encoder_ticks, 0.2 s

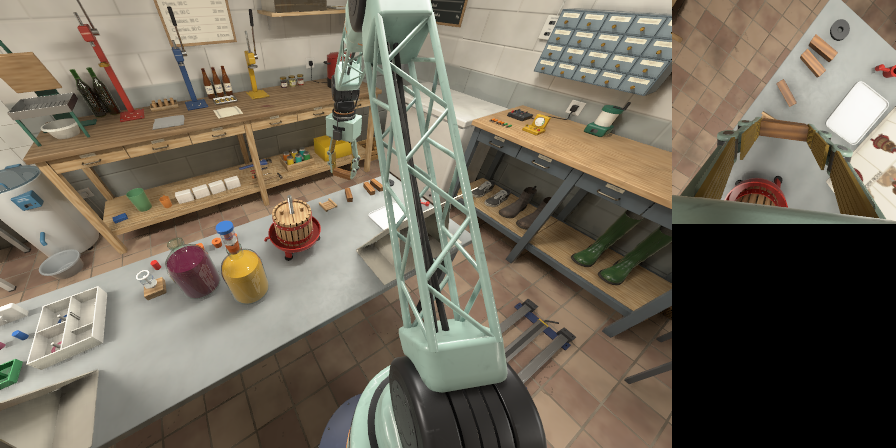R joints 22 48 81 -1 49 38, 876 -350 982, 2 -2 -100, -87 -50 -1, 87. Torso joints 155. Camera 50 169 1588, 62 -36 -69, -50 -86 0
2302,2597,2969,2041,2610,2482,87,155

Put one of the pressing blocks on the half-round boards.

2274,2562,3007,2046,2623,2421,72,155
